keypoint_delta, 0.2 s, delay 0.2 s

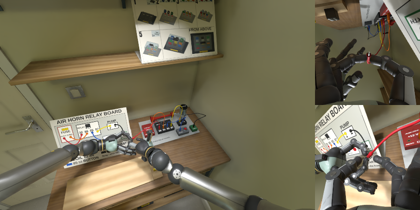R -125 611 423, -59 39 71, 79 46 41, 23, tips 0 -21 145, 23 100 131, 0 20 146, -23 102 129. L -152 641 445, 87 28 40, -34 -24 91, 4, tips 0 14 129, 23 -77 145, 0 -8 131, -23 -78 145. Base. Camera 792, 0 64 77, 100 0 0

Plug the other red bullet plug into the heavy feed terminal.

R503506508495494497485495494t500500500i500503497m500500500r500500500 L500500500501501496498499504t500495497i500499500m500509494r500501500 B500500500
